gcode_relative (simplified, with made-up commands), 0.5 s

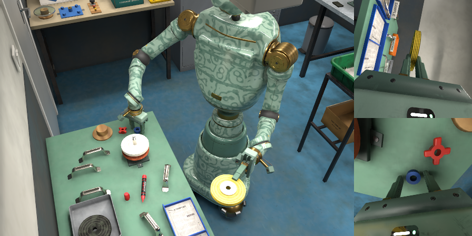R 463 -252 14, 1 0 -100, 6 -100 0, 54. L 551 347 203, 100 4 0, 0 0 100, 13. Base. Camera 1263 638 1220, -57 -45 -69, -62 78 0

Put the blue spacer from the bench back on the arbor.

T1 G91 G1 X4.8 Y4.4 Z21.3 A0.0 B0.2 C2.0 S0.0
T2 G91 G1 X0.0 Y0.0 Z0.0 A0.0 B0.0 C0.0 S0.4
